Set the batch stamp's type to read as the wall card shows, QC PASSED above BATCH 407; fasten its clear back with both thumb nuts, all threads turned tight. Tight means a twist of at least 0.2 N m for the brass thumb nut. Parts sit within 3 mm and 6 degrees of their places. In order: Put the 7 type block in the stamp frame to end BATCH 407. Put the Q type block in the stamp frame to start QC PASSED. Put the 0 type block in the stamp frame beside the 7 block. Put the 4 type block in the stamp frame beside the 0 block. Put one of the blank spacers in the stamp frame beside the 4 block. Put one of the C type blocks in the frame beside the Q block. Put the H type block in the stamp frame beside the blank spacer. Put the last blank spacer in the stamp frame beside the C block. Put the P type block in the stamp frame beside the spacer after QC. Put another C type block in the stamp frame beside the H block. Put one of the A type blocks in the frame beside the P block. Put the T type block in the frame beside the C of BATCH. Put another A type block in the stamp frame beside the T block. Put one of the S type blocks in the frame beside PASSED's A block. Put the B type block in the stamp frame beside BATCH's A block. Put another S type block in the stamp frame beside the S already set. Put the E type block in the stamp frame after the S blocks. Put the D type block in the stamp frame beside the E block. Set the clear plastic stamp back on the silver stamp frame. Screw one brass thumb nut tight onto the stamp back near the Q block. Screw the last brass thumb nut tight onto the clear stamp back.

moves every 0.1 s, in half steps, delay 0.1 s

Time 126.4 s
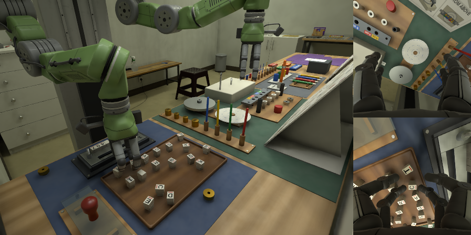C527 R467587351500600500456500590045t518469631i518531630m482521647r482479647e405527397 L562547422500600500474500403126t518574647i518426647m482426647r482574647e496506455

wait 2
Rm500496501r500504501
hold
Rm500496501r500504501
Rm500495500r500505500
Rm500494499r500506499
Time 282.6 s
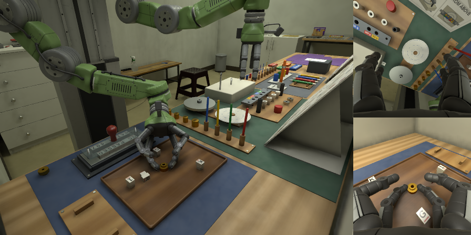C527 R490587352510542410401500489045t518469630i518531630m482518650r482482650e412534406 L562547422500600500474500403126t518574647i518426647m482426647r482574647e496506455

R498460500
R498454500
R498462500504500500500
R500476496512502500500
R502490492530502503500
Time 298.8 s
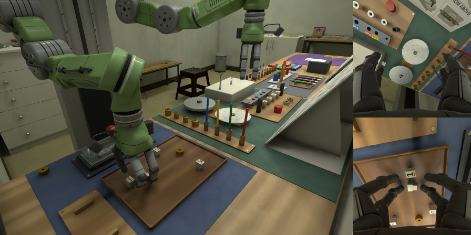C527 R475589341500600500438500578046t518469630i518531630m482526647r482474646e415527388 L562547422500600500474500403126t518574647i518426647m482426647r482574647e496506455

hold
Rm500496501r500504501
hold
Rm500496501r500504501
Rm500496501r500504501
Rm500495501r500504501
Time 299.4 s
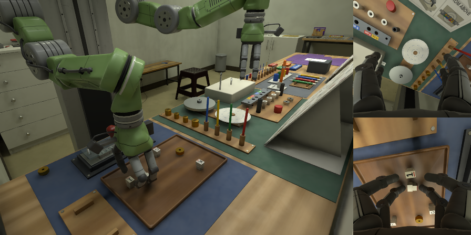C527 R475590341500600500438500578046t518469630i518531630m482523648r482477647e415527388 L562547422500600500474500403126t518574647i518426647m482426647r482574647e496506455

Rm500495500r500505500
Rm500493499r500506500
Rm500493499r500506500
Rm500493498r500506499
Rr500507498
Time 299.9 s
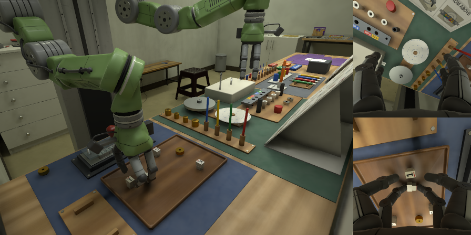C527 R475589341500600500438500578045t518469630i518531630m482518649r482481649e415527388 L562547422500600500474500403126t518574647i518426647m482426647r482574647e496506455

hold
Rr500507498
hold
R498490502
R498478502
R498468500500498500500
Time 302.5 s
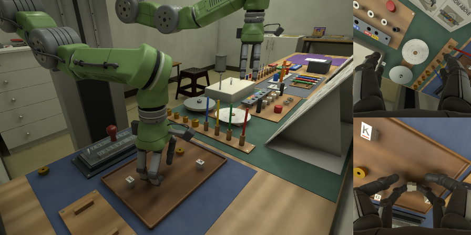C527 R488588343500600500469500405045t518469630i518531630m482518649r482482649e424519385 L562547422500600500474500403126t518574647i518426647m482426647r482574647e496506455

hold
hold
hold
Rm500505500r500495500
hold
Rm500504499r500496499
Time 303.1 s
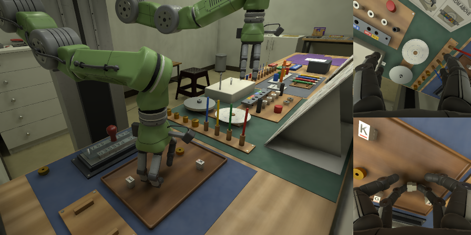C527 R488590343500600500469500405045t518469630i518531630m482518649r482482649e424519385 L562547422500600500474500403126t518574647i518426647m482426647r482574647e496506455

R498498500m500504499r500496499
hold
Rm500502499r500498499
hold
Rr500500499
hold
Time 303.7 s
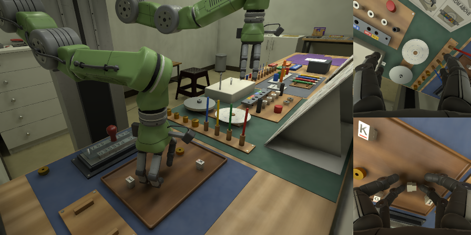C527 R488590343500600500469500405045t518469630i518531630m482525647r482476647e424519385 L562547422500600500474500403126t518574647i518426647m482426647r482574647e496506455

hold
R498486500
R498472500
R498462500
R496462502500502498500
R496470500496514492500
R494484500493528482500
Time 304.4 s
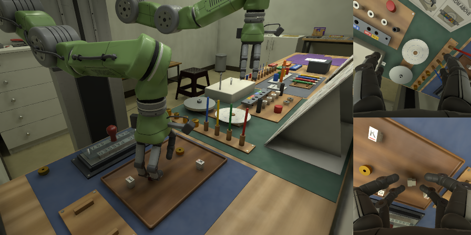C527 R488583343501600500469500405046t518469630i518531630m482525647r482476647e423518385 L562547422500600500474500403126t518574647i518426647m482426647r482574647e496506455

R490492500485546469500
R488492502477562461500
R486492506467572459500
R488494508459574461500
R488498512455576466500
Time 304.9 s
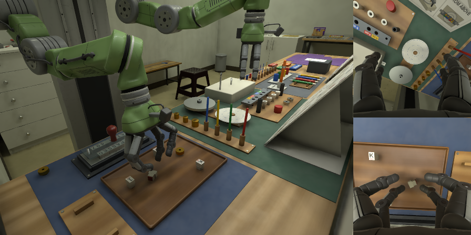C527 R486580342522595479431499427046t518469630i518531630m482525647r482476647e407526396 L562547422500600500474500403126t518574647i518426647m482426647r482574647e496506455

R492498514451576472500
R496498514447576480500
R500498514444576486500
R502498514444574492500
R503500516446570498500
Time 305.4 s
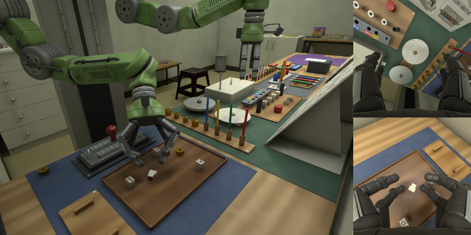C527 R484579343512573433402498480046t518469630i518531630m482525647r482476647e404531403 L562547422500600500474500403126t518574647i518426647m482426647r482574647e496506455

R504500514458556503500
R504500510470540503500
R500502504486522504500
R496504500496510502500
R494504498
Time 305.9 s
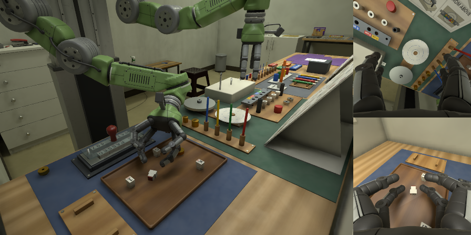C527 R485579346473543414405500530046t518469630i518531630m482525647r482476647e428527404 L563547422500600500474500403126t518574647i518426647m482426647r482574647e496506455

R496502500
R498502500500500500500
hold
hold
hold
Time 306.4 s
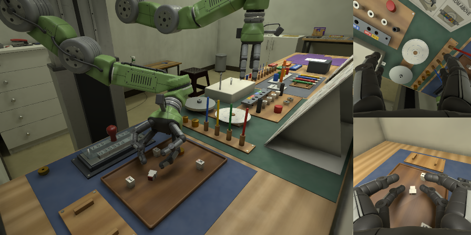C527 R484580346472542414405500531046t518469630i518531630m482525647r482476647e430527404 L562547422500600500474500403126t518574647i518426647m482426647r482574647e496506455

R494508500
R494518502502500498500
R494526502
R498526500
R498522500
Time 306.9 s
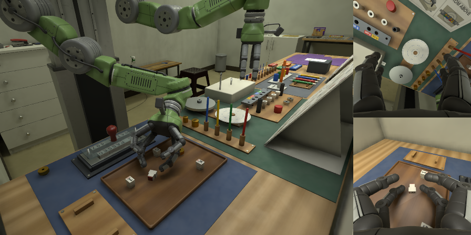C527 R484582346472543414405500531046t518469630i518531630m482525647r482476647e430527403 L562547422500600500474500403126t518574647i518426647m482426647r482574647e496506455

R498514500
hold
hold
hold
Rm500496501r500504501
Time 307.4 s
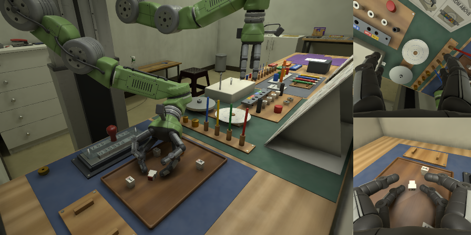C527 R484587346472543414405500531046t518469630i518531630m482525647r482476647e431527403 L562547422500600500474500403126t518574647i518426647m482426647r482574647e496506455

hold
Rm500496501r500504501
Rm500495501r500504501
Rm500495500r500505500
Rm500494500r500506500
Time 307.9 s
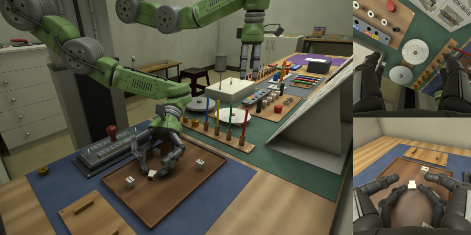C527 R484587346472543414405500531046t518469630i518531630m482519649r482481648e431527403 L562547422500600500474500403126t518574647i518426647m482426647r482574647e496506455

Rm500493499r500506499
Rm500493499r500506499
Rm500492498r500507499
hold
Rr500507498
R498500500
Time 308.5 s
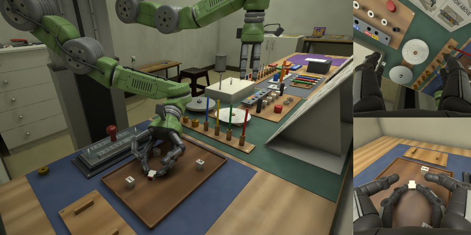C527 R484587346472543414405500531046t518469630i518531630m482515649r482484649e431527403 L562547422500600500474500403126t518574647i518426647m482426647r482574647e496506455

R498498500
R498486500
R498474500
R498460500
R496456502
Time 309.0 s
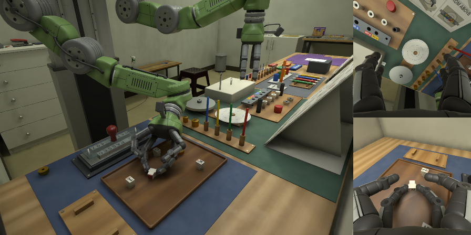C527 R484585346472543414405500531046t518469630i518531630m482515649r482484649e430527403 L562547422500600500474500403126t518574647i518426647m482426647r482574647e496506455

R496466500504508498500
R496482498508520496500
R498492496516542493500
R498496494524564487500
R496496494529582477500
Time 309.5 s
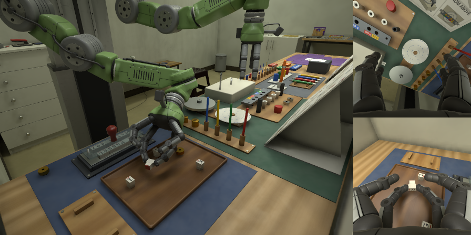C527 R483578346461549422410500544046t518469630i518531630m482515649r482484649e434524402 L562547422500600500474500403126t518574647i518426647m482426647r482574647e496506455

R492496494527590471500
R488498496523592467500
R486498498519592463500
R484498501513594458500e482492439
R486498506505594456500
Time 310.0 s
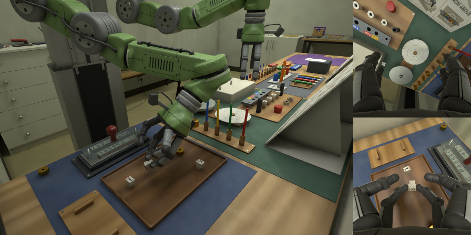C527 R481579346438575478467501595046t518469630i518531630m482515649r482484649e450511385 L562547422500600500474500403126t518574647i518426647m482426647r482574647e496506455

R486500508497592458500
R488502510491592460500
R492502512485592461500
R494504514479592465500
R496504514473592471500
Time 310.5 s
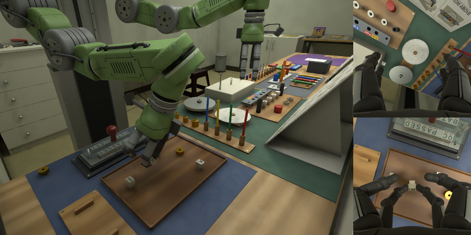C527 R480579349470594515549502587046t518469630i518531630m482515649r482484649e433521380 L562547422500600500474500403126t518574647i518426647m482426647r482574647e496506455

R499504516469594475500
R506504514465594479500
R510504512460594485500
R512504510458594493500
R514504506458596499500
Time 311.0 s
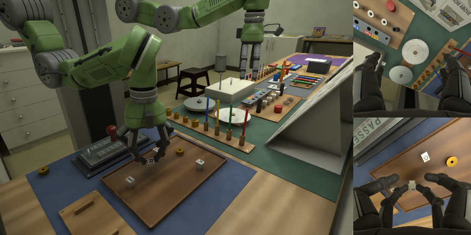C527 R482581352498600498597503523046t518469630i518531630m482515649r482484649e418534391 L562547422500600500474500403126t518574647i518426647m482426647r482574647e496506455

R514506504460594505500
R514506500462588511500
R512504498470572513500
R508502498480554511500
R502500498488532506500
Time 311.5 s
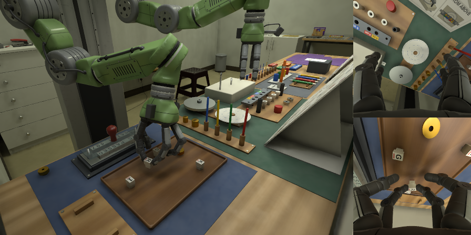C527 R485583352479594472585503447046t518469630i518531630m482515649r482484649e425532394 L562547422500600500474500403126t518574647i518426647m482426647r482574647e496506455

R498502500
R496506502
R496510502
R498514500
R498516500
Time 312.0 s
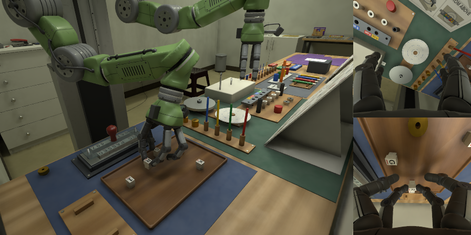C527 R485584352472591470577502436046t518469630i518531630m482515649r482484649e429531394 L562547422500600500474500403126t518574647i518426647m482426647r482574647e496506455

R498516500
R496516500
R496512500
R498508500
hold
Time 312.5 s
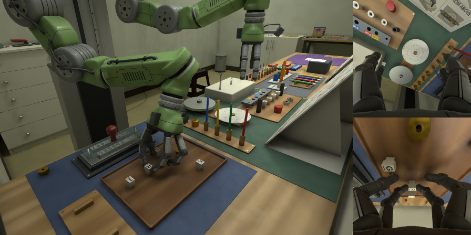C527 R485588352472591470577503436046t518469630i518531630m482515649r482484649e429531394 L562547422500600500474500403126t518574647i518426647m482426647r482574647e496506455

hold
hold
Rm500505500r500495500
Rm500504499r500496499
Rm500504499r500496499
Rm500505499r500496499
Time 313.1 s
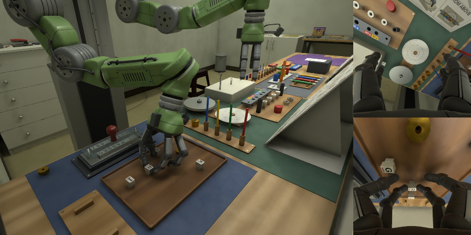C527 R485589352472591470577502436046t518469630i518531630m482518648r482481648e429531394 L562547422500600500474500403126t518574647i518426647m482426647r482574647e496506455

hold
hold
Rr500499499
hold
Rm500500499
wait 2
R496486500
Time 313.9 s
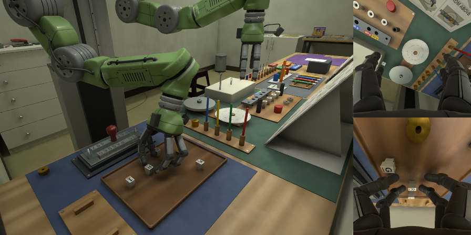C527 R485589352472591470577502436045t518469630i518531630m482522647r482478647e429531394 L562547422500600500474500403126t518574647i518426647m482426647r482574647e496506455

R496472500
R498458502
R496454502
R498456504504490498500
R500468508508478494500
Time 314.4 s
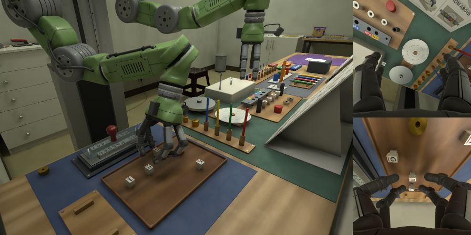C527 R485581352473592470577502436046t518469630i518531630m482522646r482478647e429531394 L562547422500600500474500403126t518574647i518426647m482426647r482574647e496506455

R500480514516458491500
R501488518526438487500
R501492522534424487500
R501494520536420489500
R503494516534426493500
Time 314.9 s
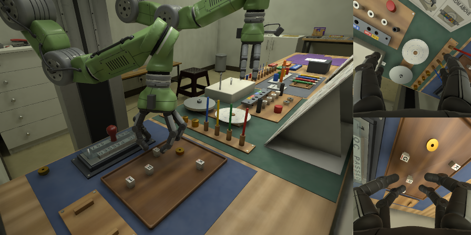C527 R487577357494598483598502481046t518469630i518531630m482522646r482478647e421533395 L562547422500600500474500403126t518574647i518426647m482426647r482574647e496506455

R504494512528438497500
R504496508518460499500
R500498504510480500500
R498498502504492502500
hold
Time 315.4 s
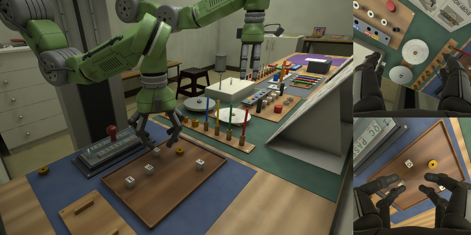C527 R488576359500600500598500521046t518469630i518531630m482522646r482478647e420533392 L562547422500600500474500403126t518574647i518426647m482426647r482574647e496506455

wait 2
Rt500498502i500502502m500503501r500497501
Rt500489510i500511510m500515504r500485504
Rt500475516i500526516m500533504r500467504
Rt500468513i500531513m500541500r500457499
Rt500471505i500526506m500536496r500464496
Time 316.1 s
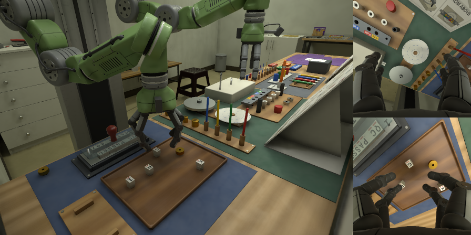C527 R488576359500600500598500521072t518455642i518544641m482538651r482462651e421533392 L562547422500600500474500403126t518574647i518426647m482426647r482574647e496506455

Ri500518500
Rt500492499
Ri500504500
hold
Rt500501500
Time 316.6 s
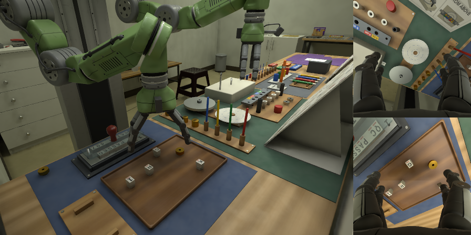C527 R488576359500600500598500521126t518425646i518574646m482574647r482426647e421533392 L562547422500600500474500403126t518574647i518426647m482426647r482574647e496506455

R498498502500496498500t500510500i500493500m500495499r500505499
R500498502500490498500t500513501i500488500m500489500r500511500
R506496502500472500500t500511500i500489500m500489500r500511500
R514496506500446500500t500508500i500490500m500489500r500511500
R522496511500418500500t500506500i500489500m500489500r500510500
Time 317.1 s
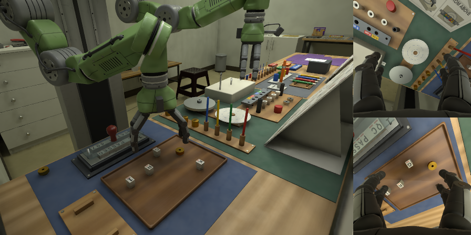C527 R489576360500600500596500530109t518438647i518563647m482564647r482436647e421532392 L562547422500600500474500403126t518574647i518426647m482426647r482574647e496506455

R526498515500400500500t500504500i500490500m500489500r500510500
R527498517500388500500t500505500i500490500m500489500r500510500
R523498519500386500500t500506500i500489500m500489500r500510500
R519500523500384500500t500507500i500489500m500489500r500511500
R515500523500384500500t500508500i500489500m500489500r500511500
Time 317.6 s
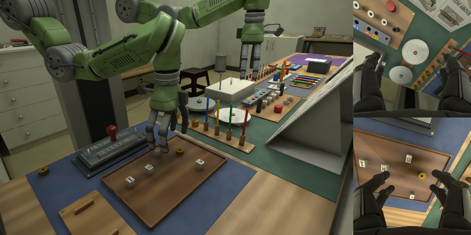C527 R495575363500600500539500592084t518447647i518548647m482547647r482452647e426530392 L562547422500600500474500403126t518574647i518426647m482426647r482574647e496506455

R513498522500384500500t500509500i500489500m500488500r500511500
R509498520500384500500t500509500i500489500m500490500r500511500
R505498520502384500500t500508500i500495500m500495500r500505500
R503498520502386500500t500510499i500496499m500497499r500505499
R501498516500384498500t500502499i500496499m500496499r500504499
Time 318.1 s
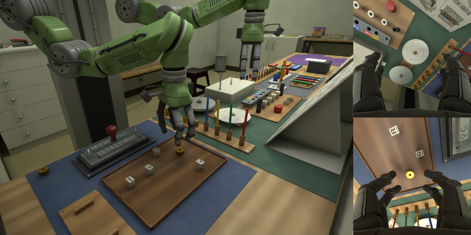C527 R499575369499600500441500581055t518461647i518532647m482532647r482467647e428528393 L562547422500600500474500403126t518574647i518426647m482426647r482574647e496506455

R498500512500384498500t500506498i500488497m500488497r500513497
R498500510500386500500t500504500i500499500m500500501r500501500
R498502506500390500500i500503501m500503501
R498508504500406500500t500502501
R496518502500430500500
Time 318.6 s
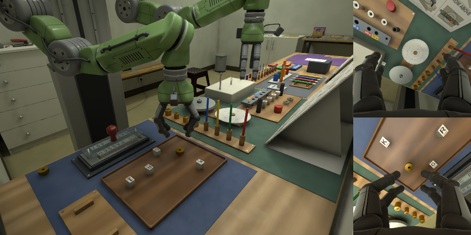C527 R500576372500600500400500503041t518469646i518526646m482526646r482474646e427526395 L562547422500600500474500403126t518574647i518426647m482426647r482574647e496506455

R496524500500458500500
R496530500500480500500
R498528498
R498520500500500498500
R498512500
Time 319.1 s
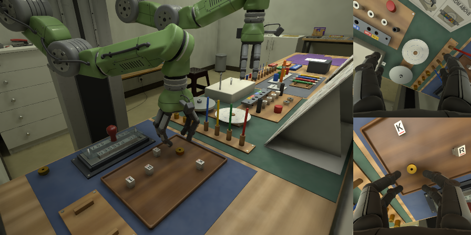C527 R499582372499600500409499458044t518470647i518530647m482530647r482471646e427527395 L562547422500600500474500403126t518574647i518426647m482426647r482574647e496506455

hold
hold
hold
R496512502t500505500i500495500m500495500r500505500
R496522502
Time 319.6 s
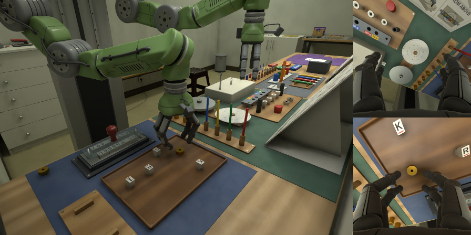C527 R500584372500600500409500459043t518470647i518530647m482530647r482471646e426528395 L562547422500600500474500403126t518574647i518426647m482426647r482574647e496506455

R496528500t500501500i500499500m500499500r500501500
R498522500t500508498i500488497m500489497r500511497
R496514500t500502500i500498500m500499500r500501500
Rt500506499i500490498m500490498r500509498
Rt500497501i500504501m500503501r500496501
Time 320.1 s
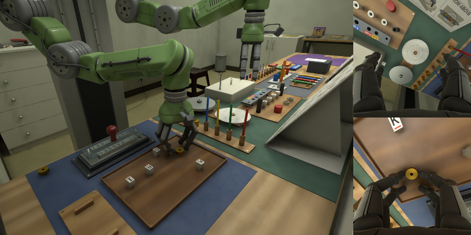C527 R499590372500600500409500459026t518478646i518521645m482521645r482479645e426529395 L562547422500600500474500403126t518574647i518426647m482426647r482574647e496506455

Rr500496501
Rt500501500i500500501m500500501r500500501
Rt500504501i500496501m500497501r500503501
Rt500504500m500496500
Rt500505500i500495500m500495500r500504500
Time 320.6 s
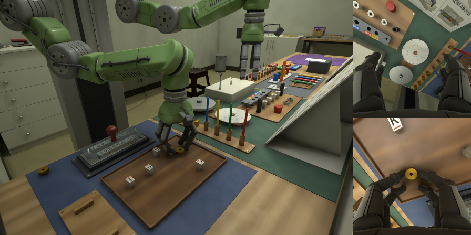C527 R499590372500600500409500459024t518479647i518520647m482520647r482479647e426529395 L562547422500600500474500403126t518574647i518426647m482426647r482574647e496506455

Rt500505500r500505500
Rt500511496i500484494m500486495r500515495
Rt500521490i500468484m500472486r500528486
Rt500526486i500461477m500468481r500532481
Rt500522489i500465481m500481489r500519489
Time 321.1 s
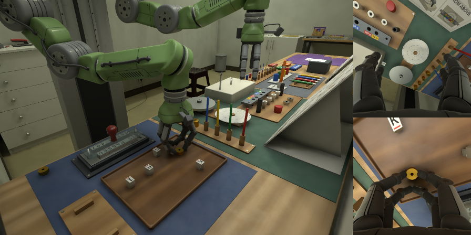C527 R499590372500600500409500459018t518483646i518518647m482505642r482494642e426529395 L562547422500600500474500403126t518574647i518426647m482426647r482574647e496506455

Rt500522490i500466483
Rt500521491i500467484m500483491r500517491
Rt500520492i500468485m500484492r500516492
Rt500519492i500469486m500485493r500515493
Rt500518492i500472487m500487494r500513494
R498494500t500518493i500474489m500489495r500511495
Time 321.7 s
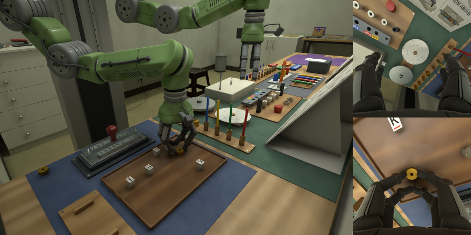C527 R499590372500600500409500459018t518483647i518517647m482505642r482494642e426529395 L562547422500600500474500403126t518574647i518426647m482426647r482574647e496506455

R498490500t500516494i500476490m500491496r500509496
R498486500t500515494i500478490m500492496r500508496
R498484500t500514495i500479492m500493497r500507497
Rt500513496i500481493m500495498r500505498
Rt500512496i500482493m500496498r500504498
